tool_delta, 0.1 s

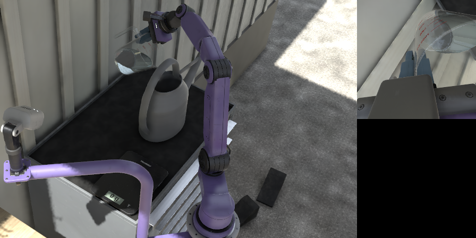R -23 1011 1431, -63 72 29, 27 56 -78, 8. Camera 1312, 7 69 72, 99 -11 0

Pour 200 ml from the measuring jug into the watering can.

R499500499500499500492
